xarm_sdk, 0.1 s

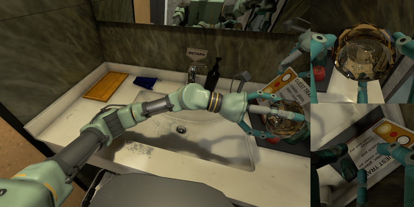R 589 -385 270, 34 -5 -94, 33 -93 17, 52, tips 0 -34 147, 29 17 146, -29 17 146. L 397 -282 223, -21 -98 0, -69 15 71, 94, tips 0 56 147, 44 -26 147, -51 -29 147. Base. Head 8 42. Camera 109 9 493, 73 11 -67, 14 -99 0
right.set_servo_cartesian([589.2, -384.7, 269.7, 169.7, -17.3, 22.6])
right.set_gripper_position(308)
right.move_thumb(0.0, -33.6, 146.7)
right.move_index(29.5, 17.2, 146.3)
right.move_middle(-29.0, 16.8, 146.4)
left.set_servo_cartesian([397.3, -282.1, 223.0, 89.8, -44.8, -12.1])
left.set_gripper_position(563)
left.move_thumb(0.0, 56.4, 146.7)
left.move_index(43.9, -25.7, 146.8)
left.move_middle(-50.5, -28.5, 146.8)
base.move(0.0, 0.0, 0.0)
head.move(8.1, 42.0)

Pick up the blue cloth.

right.set_servo_cartesian([589.1, -384.6, 269.8, 169.7, -17.3, 22.6])
right.set_gripper_position(311)
right.move_thumb(0.0, -33.7, 146.7)
right.move_index(29.9, 17.3, 146.4)
right.move_middle(-29.9, 16.6, 146.4)
left.set_servo_cartesian([397.1, -282.0, 223.8, 89.7, -44.8, -12.0])
left.set_gripper_position(477)
left.move_thumb(0.0, 36.0, 144.8)
left.move_index(17.1, -9.4, 140.8)
left.move_middle(-19.6, -11.2, 141.8)
base.move(0.0, 0.0, 0.7)
